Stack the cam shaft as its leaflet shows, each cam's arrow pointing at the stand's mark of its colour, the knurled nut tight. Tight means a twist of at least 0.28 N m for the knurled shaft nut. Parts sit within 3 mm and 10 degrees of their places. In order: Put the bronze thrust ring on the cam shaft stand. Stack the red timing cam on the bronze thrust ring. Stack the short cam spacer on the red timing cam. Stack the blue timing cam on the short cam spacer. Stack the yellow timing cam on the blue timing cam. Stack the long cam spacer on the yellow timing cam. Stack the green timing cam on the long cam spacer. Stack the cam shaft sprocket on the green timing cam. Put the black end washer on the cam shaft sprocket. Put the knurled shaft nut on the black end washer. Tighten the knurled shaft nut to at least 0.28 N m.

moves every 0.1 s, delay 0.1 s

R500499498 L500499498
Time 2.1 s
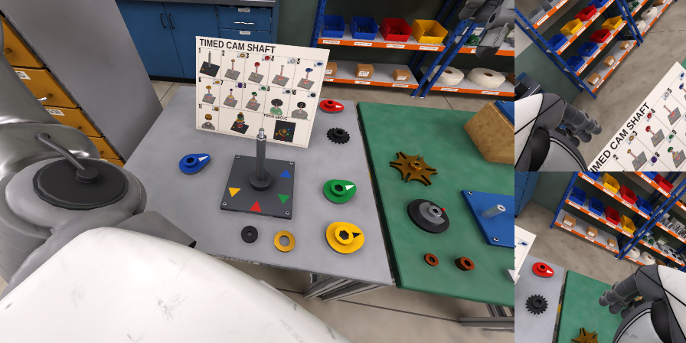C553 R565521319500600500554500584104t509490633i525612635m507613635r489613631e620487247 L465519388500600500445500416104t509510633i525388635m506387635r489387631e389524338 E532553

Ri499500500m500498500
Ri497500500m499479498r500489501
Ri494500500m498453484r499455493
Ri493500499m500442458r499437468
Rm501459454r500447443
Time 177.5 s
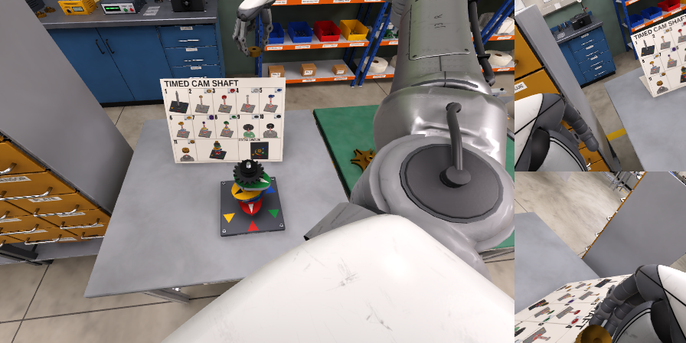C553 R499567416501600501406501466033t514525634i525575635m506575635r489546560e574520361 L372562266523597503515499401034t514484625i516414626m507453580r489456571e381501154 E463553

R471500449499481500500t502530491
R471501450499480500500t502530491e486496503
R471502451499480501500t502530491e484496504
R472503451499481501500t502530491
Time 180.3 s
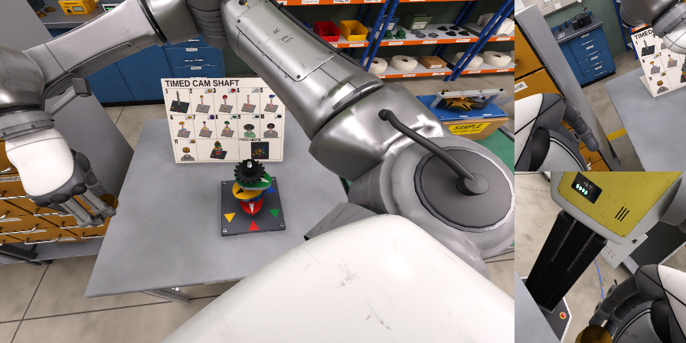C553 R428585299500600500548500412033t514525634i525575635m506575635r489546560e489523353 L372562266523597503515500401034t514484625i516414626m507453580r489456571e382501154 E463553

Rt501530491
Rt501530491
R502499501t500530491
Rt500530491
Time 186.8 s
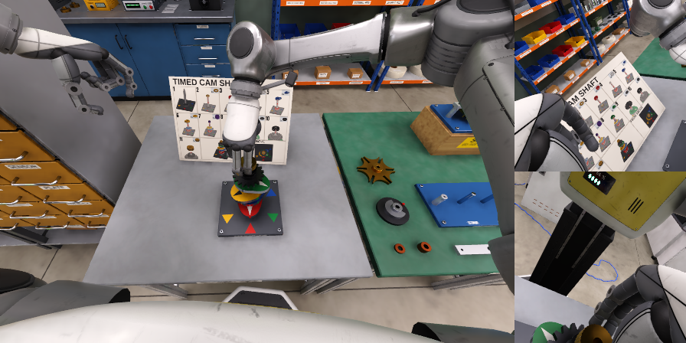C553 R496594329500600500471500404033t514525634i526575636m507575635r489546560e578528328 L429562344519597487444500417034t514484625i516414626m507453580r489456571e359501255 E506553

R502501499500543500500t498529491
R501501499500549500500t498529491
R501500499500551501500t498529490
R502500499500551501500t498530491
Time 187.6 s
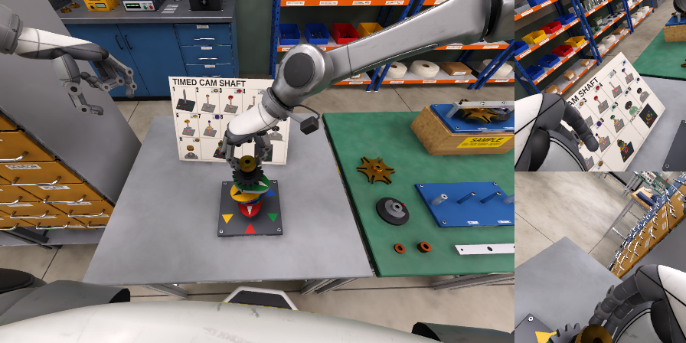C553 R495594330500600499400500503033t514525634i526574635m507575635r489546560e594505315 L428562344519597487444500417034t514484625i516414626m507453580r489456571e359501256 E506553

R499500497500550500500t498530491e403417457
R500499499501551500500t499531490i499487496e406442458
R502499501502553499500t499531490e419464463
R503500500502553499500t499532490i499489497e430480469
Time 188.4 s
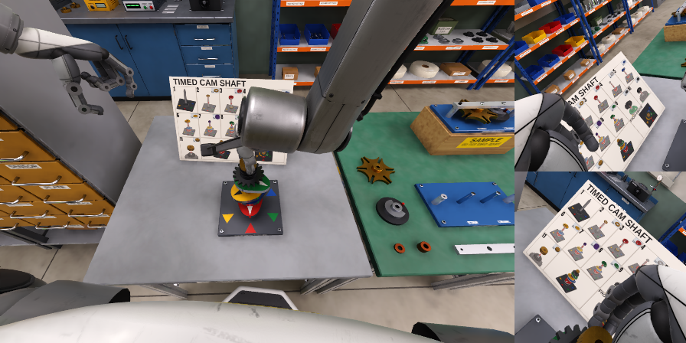C553 R495594330499600499491501600033t514524634i526572635m507575635r489546560e538466290 L429562344519597487444499417034t514484625i516414626m507453580r489456571e359501256 E506553

R503500498501514499500t499531490
Rt499530490i498488496
Rt499530490
Rt499530490
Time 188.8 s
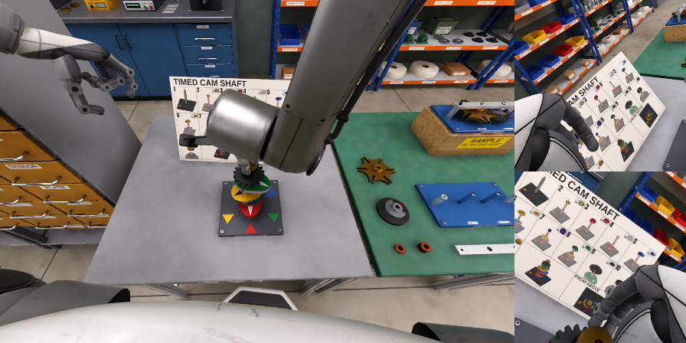C553 R496594330499600500516500599033t514525634i526573635m507575635r489546560e532466288 L429563344519597487444500417034t514484625i516414626m507453580r489456571e360501256 E506553

Rt499517496i499493498m499492498
Rt500501500i500499500m500499500e505503506
Rt500499500i500500501m500501500e509504510
R503500499500499500500t500499500i500501500
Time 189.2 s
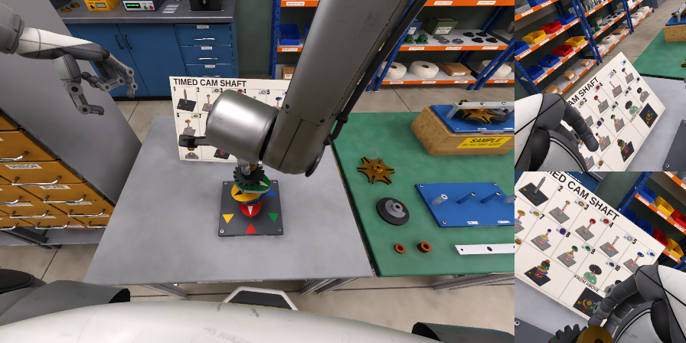C553 R496594330500600501516500599035t514524634i527574635m507576636r489546560e532466288 L429562344519597487444500417034t514484625i516414626m507453580r489456571e360501256 E506553

R502501499500492500500e521508518
R501500498500480500500t500500499i499501500m500501500e549517535
R501500499499467500500t499497500i499504500m500504500e569524542
R502500500499455501500t499493500i499509500m500508500r500498505
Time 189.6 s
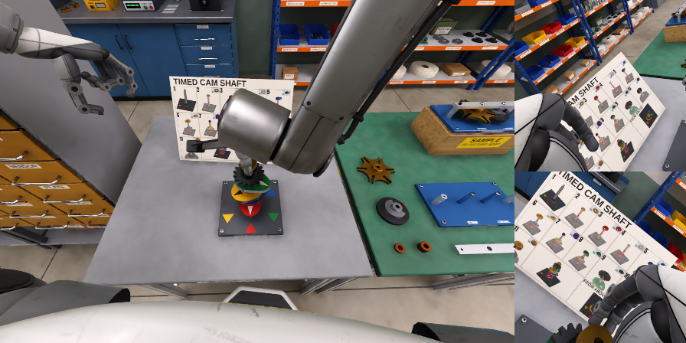C553 R496594330500600500497500600038t514522634i527577636m507578636r489546560e544470296 L429562344519597487444500417034t514484625i516414626m507453580r489456571e360501256 E506553

R501500499500448501500t499495500i499509499r500497507
R501499498500445501500i500505500m500503500r500497507e567526516
R501499498500444501500r500499506
R502499499500444501500t500501500i500499500
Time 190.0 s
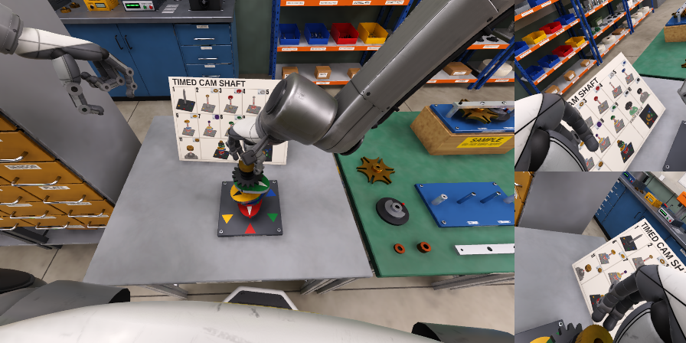C553 R495595329501600500430500572052t513517634i526585635m507585636r489543567e572480306 L429562344519597487444500417034t514484625i516414626m507453580r489456571e359501256 E506553

R502499500499444501500r500501503
R502499500499444501500e519528514
R502500499499444501500
R502500499499445500500
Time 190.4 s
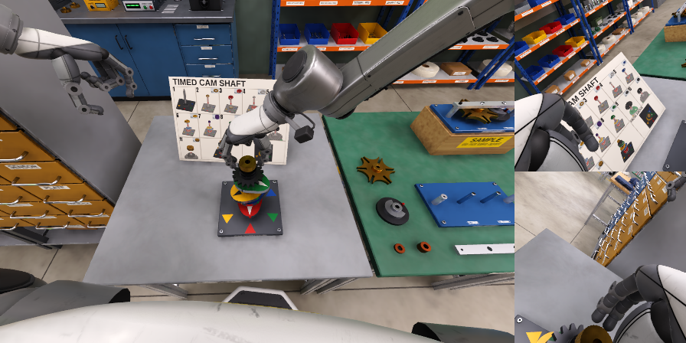C553 R495594330500600501400500499050t513518634i526584635m507584636r489544571e585489310 L428562344519597487444500417034t514484625i516414626m507453580r489456571e359501256 E506553

R501499499499445500500
R501499499499444499500
R501500499499444499500
R501500499500445499500
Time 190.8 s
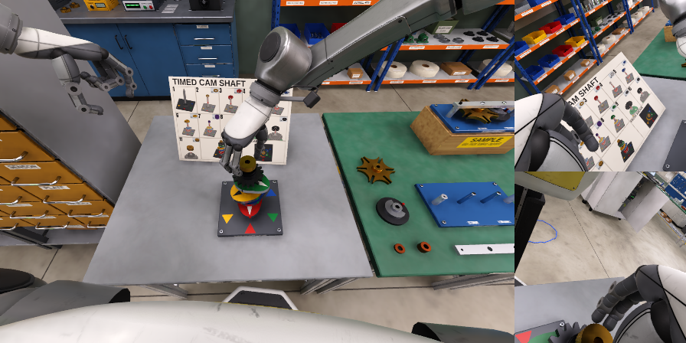C553 R495594329499600501431500428050t513518634i526584635m507584636r489544571e579499318 L428562344519597487444500417034t514484625i516414626m507453580r489456571e359501255 E506553

R501499499500445499500
R501499498500444498500
R501499498500444498500e449506503
R501500498500444498500
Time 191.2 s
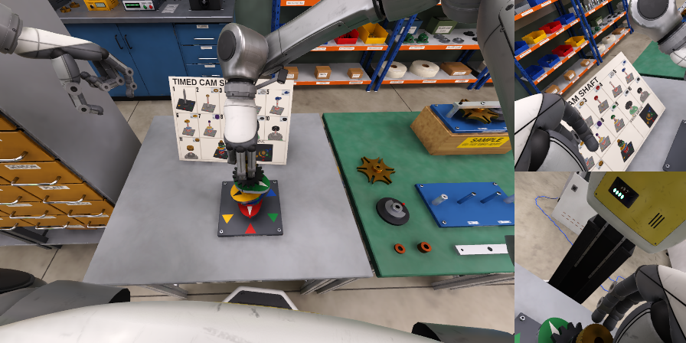C553 R496595329499600500504500400050t513518634i526584635m507584636r489544571e563505323 L429562344519597487444500417034t514484625i516414626m507453580r489456571e359501255 E506553

R501499499501445498500
R501499499501445498500e461495493
R501499498501444499500
R501499498501444499500e473486488
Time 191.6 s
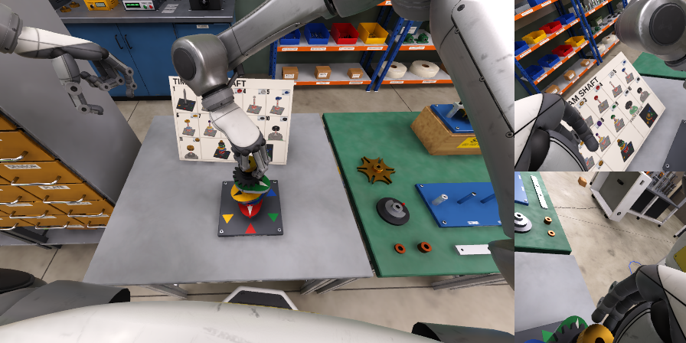C553 R496595329499600500574501433050t513518634i526584635m507584636r489544571e547505322 L429562344519597487444500417034t514484625i516414626m507453580r489456571e359501255 E506553

R501498499501445498500
R501498499501445498500
R501498499501444499500
R501498499501444500500e502479489
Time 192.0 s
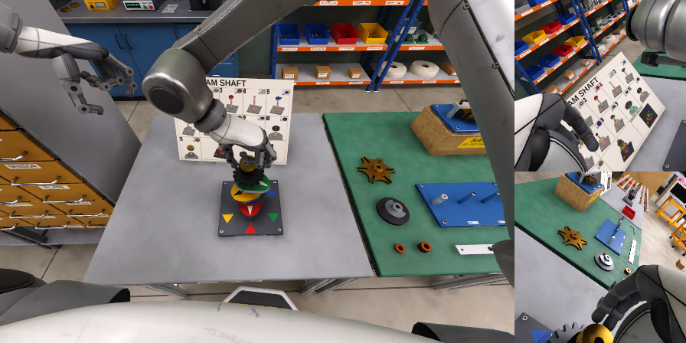C553 R496595329499600499600501507050t513518634i526584635m507584636r489544571e540498318 L429562344519597487444500417034t514484625i516414626m507453580r489456571e360501256 E506553

R502498499501445500500
R501498499502445500500
R501498499502444500500
R501498499501444500500e531487495
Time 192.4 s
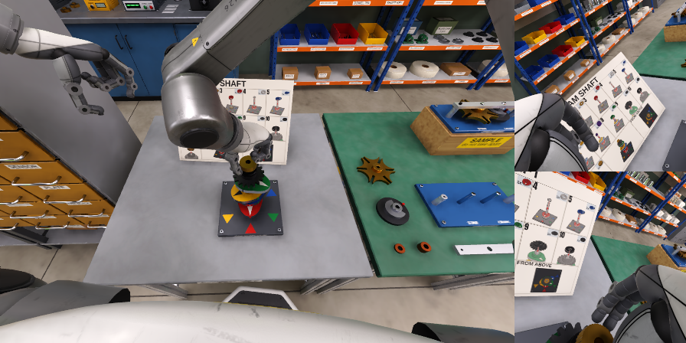C553 R496595330499600500565501576050t513518634i526584635m507584636r489544571e544490314 L429562344519597487444500417034t514484625i516414626m507453580r489456571e359501256 E506553

R501498499501445500500
R502498499501445500500
R502499499501445500500e553500499
R502499499501445501500
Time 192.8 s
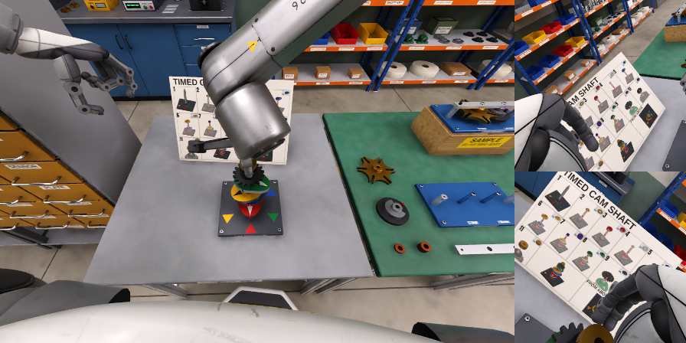C553 R496595330500600499490501599050t513518634i526584635m507584636r489544571e560487313 L429562344519597487444500417034t514484625i516414626m507453580r489456571e359501256 E506553

R502499499501449501500e546502494
R502498499501457501500
R501498500500469501500
R500498500500485501500
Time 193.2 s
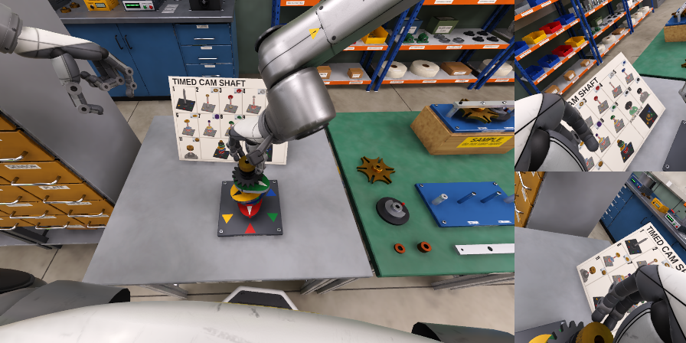C553 R496595329500600500430500571050t513518634i526584635m507584636r489544571e577486310 L428562344519597487444500417034t514484625i516414626m507453580r489456571e359501256 E506553

hold
hold
hold
hold
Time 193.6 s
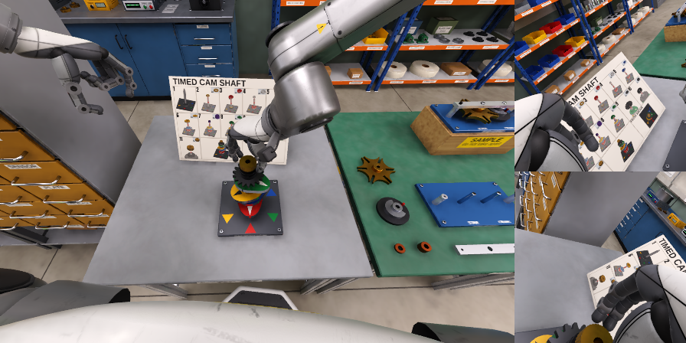C553 R496594330500600500425500566050t513518634i526584635m507584636r489544571e579486309 L429562344519597487444500417034t514484625i516414626m507453580r489456571e359501256 E506553

Ri500499500m499498499
Rt501504501i500496501m499494500
R501499499500501500500i500496500
R501499499500504500500t501504500i500495500m500495500
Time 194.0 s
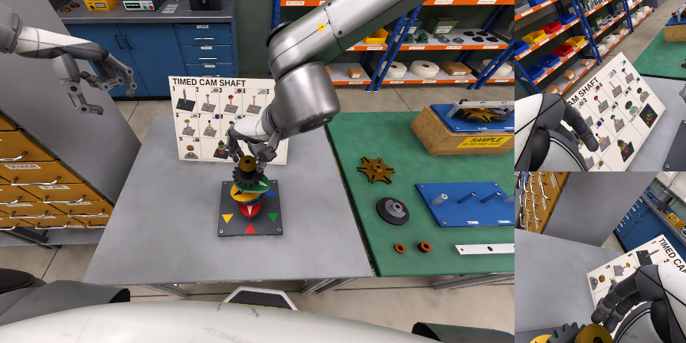C553 R496594330500600500425500566045t513520634i526582636m506580635r489544571e579486309 L429562344519597487444500417034t514484625i516414626m507453580r489456571e359501256 E506553

R501500498500514500500t501505500i500494500m500495500
R501500498500527500500t501505500m500495500
R500500499500542500500i500498500m500495500e469503509
R500500499500552500500t500505499i499496499m500497499
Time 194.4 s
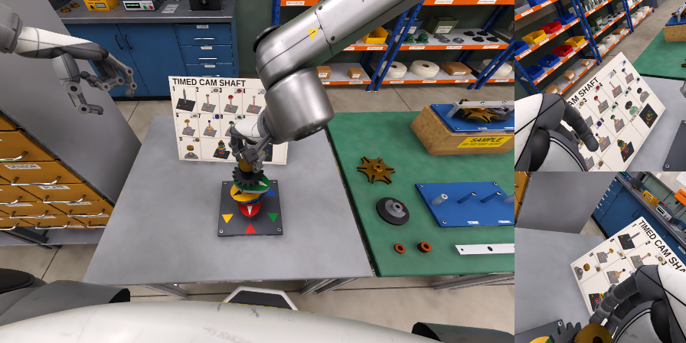C553 R496594330499600499446500584036t514524634i526577636m507576636r489544571e577487311 L429562344519597487444500417034t514484625i516414626m507453580r489456571e359501256 E506553

R499499498501556499500t501516496i499492498m500493497r500500498e443499505
R500499498501556499500t503528492i499487497m500488495r500500497
R500499498501556499500t503531490i499486496m500487495r500500497e447504501
R500499499500556499500t503531490i498485496m499486495r500500497
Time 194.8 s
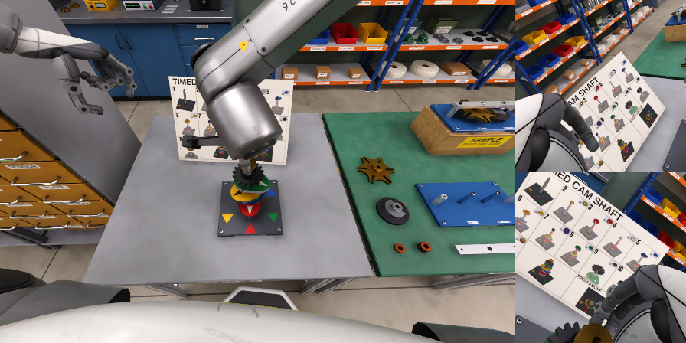C553 R496595330499600500522500597033t514525634i526575635m507574635r489544569e558487313 L429562344519597487444500417034t514484625i516414626m507453580r489456571e359501256 E506553

R499499500500557499500t503531490r500500497
R500499500500557500500t503530490r500500497
R500499500500557500500t503530490m500486495r500501497e477518507
R500499500500556500500t503530490r500501497
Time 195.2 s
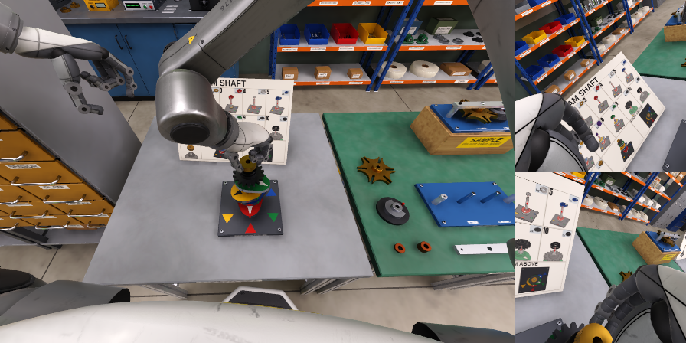C553 R496595329499600500587501550033t514525634i525575635m506574635r489544565e543493316 L429562344519597487444500417034t514484625i516414626m507453580r489456571e359501256 E506553

R500499501500556500500t503530490r500501497
R501499501500557500500t503530490r500501497
R501499501500557500500t502530491e508520511
R502499501500557500500t502530490r500501498
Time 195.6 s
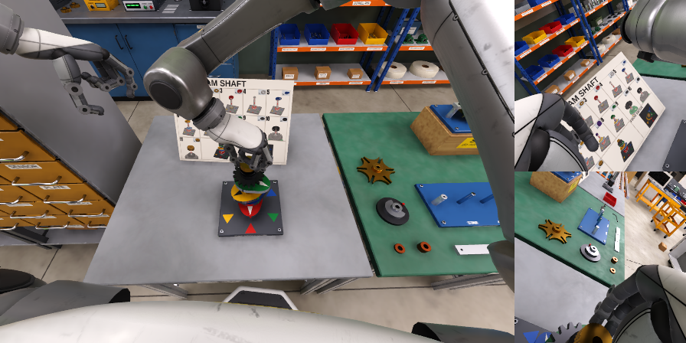C553 R496595329500600500596500471033t514526634i526575635m506574635r489545561e540501320 L429562344519597487444500417034t514484625i516414626m507453580r489456571e359501256 E506553

R502499501500557501500t502530490r500501499
R502499501500557501500t502530490e530512510
R503499501500556501500t502530490
R503499500500557501500t502530490
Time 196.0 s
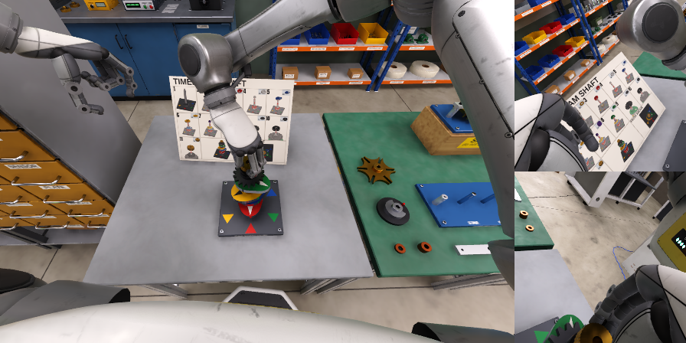C553 R496595329501600501545500411033t514526634i526575635m506574635r489546560e549506323 L429562344519597487444500417034t514484625i516414626m507453580r489456571e359501255 E506553

R503499500500557501500t502530490e545500501
R503499500499557501500t502530490
R503499499500557501500t502530490
R503499499500557501500t502530490e547488488
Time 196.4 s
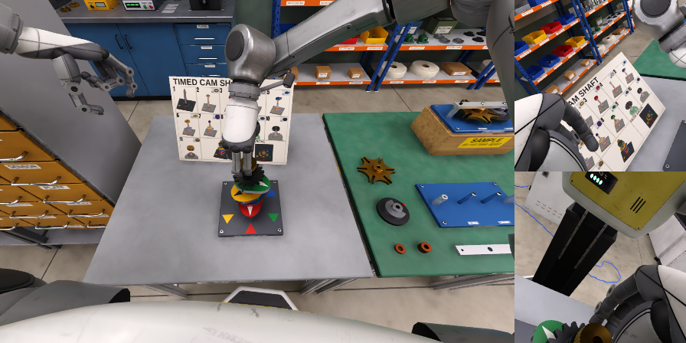C553 R495595329501600500465500406033t514526634i526575635m506574635r489547560e567506323 L429562344519597487444500417034t514484625i516414626m507453580r489456571e359501255 E506553

R503499499500557502500t502530490
R503499498500557502500t502530490
R503499498500557501500t502530490
R502499498500557501500t502530490
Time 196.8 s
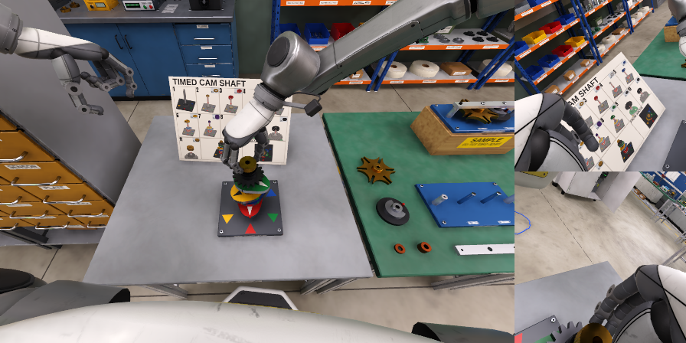C553 R495595330500600500408500461033t514526634i526575635m506574635r489547560e583500316 L429562344519597487444500417034t514484625i516414626m507453580r489456571e359501255 E506553

R501499497501557501500t501530490
R501499497501556501500t501530490
R500499497500556500500t501530490
R500499497500557500500t501530490
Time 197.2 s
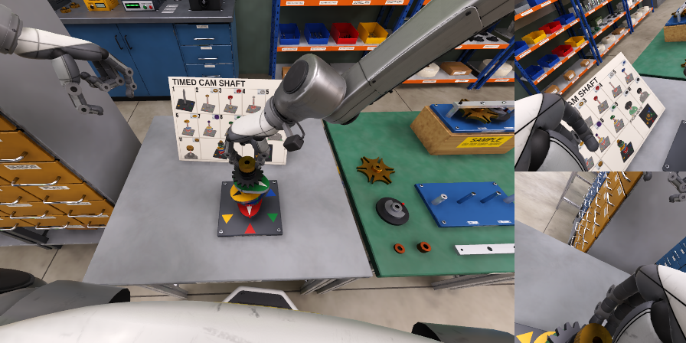C553 R495595330499600499409500541033t514525634i526575635m506574635r489547560e583487309 L428562344519597487444500417034t514484625i516414626m507453580r489456571e359501255 E506553

R500499497501557499500t501531490
R500499498501556499500t501531490
R500498498502556499500t501531490e438485489
R500499498501557499500t501531490e439492488
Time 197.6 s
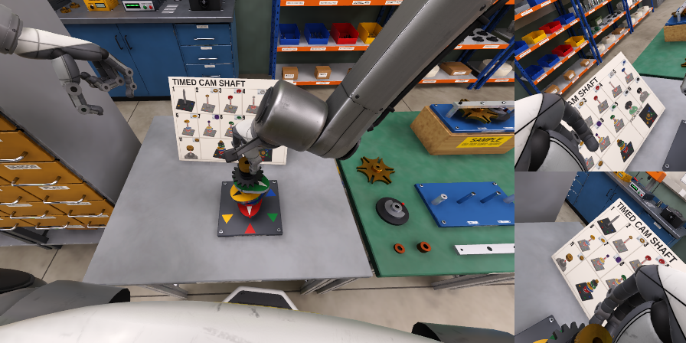C553 R495595330499600499467501594033t514525634i525574635m506573635r489547560e563476304 L428562344518597487444499417034t514484625i516414626m507453580r489456571e359501256 E506553

R500499499501557499500t501531490
R500498499501555498500t501531490
R499499499501548498500t501531490
R499499499501537499500t501531490e475509501
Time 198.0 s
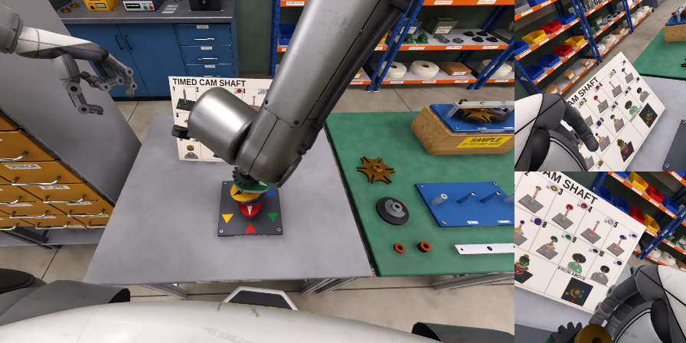C553 R496595330499600500545501589033t514525634i525574635m506573635r489547560e539472298 L428562344519597487444500417034t514484625i516414626m507453580r489456571e359501256 E506553

R500499499500521499500t501531490
R500499500500508499500t501530490
Rt501531490
Rt501531490
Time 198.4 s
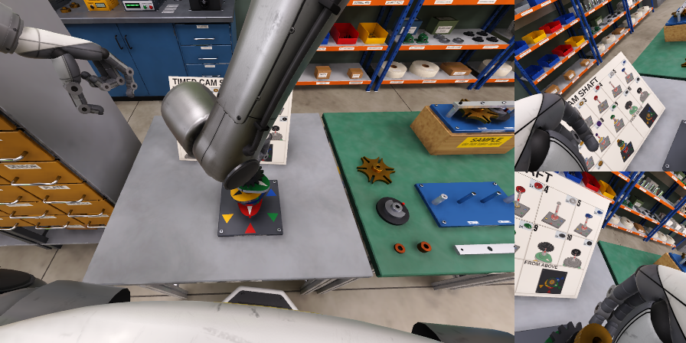C553 R496595329500600500566500575033t514525634i525575635m506573635r489547560e532475298 L429562344519597487444499417034t514484625i516414626m507453580r489456571e359501256 E506553

Rt500523493i499489497m500490496
Rt500508498i500496499m500496499
R500499500500499500500t500499500i500501500m500501500
hold
R500499500500497501500i500501500m500501500
R500499499500486500500t500500499i500501500
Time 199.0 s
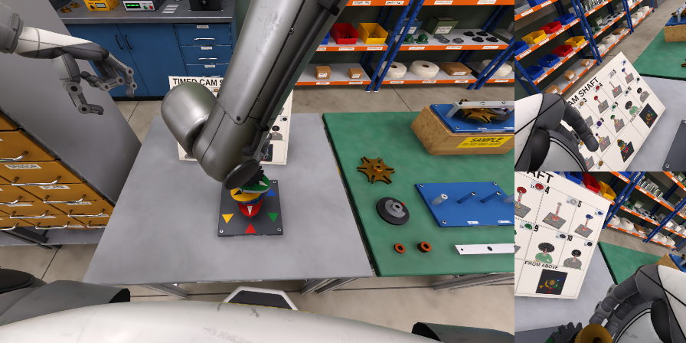C553 R496595330500600500566500575037t514523634i526576635m506575635r489547560e532475298 L429562344519597487444500417034t514484625i516414626m507453580r489456571e359501256 E506553

R501499499500473500500t500498500i500503500m500502500
R502499499501461500500t499494500i500507500m500507500r500499503
R502499499500452501500t499493500i500507500m501510499r500499506
R502499498500447501500t499496500i500504500m501507499r500499506
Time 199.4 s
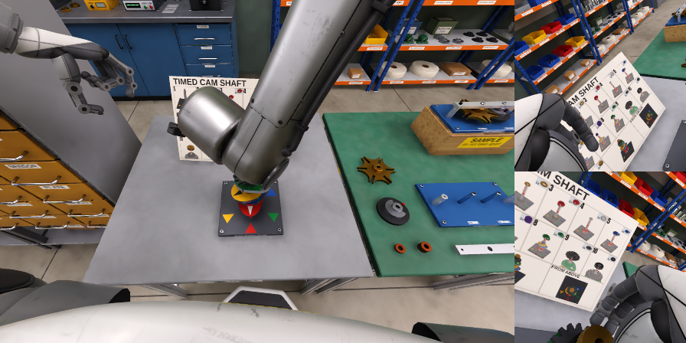C553 R496595330501600500536499593042t514521634i526580635m506579636r489546561e540474300 L429562344519597487444500417034t514484625i516414626m507453580r489456571e359501256 E506553

R502500499500446501500t500499500m501502500r500499506e570519522
R502500499500446501500r500499505
R502499499500447501500t500501500r500498504e566523512
R502499499500447501500
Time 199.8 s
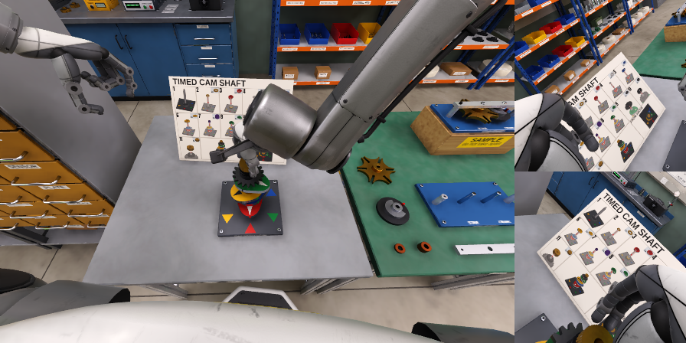C553 R495595329501600500460500592051t513517634i526584635m507585635r489544569e566480307 L429562344519597487444500417034t514484625i516414626m507453580r489456571e359501256 E506553

R502500499499446501500
R502500500499446501500
R502499500499447501500
R501499500499447501500
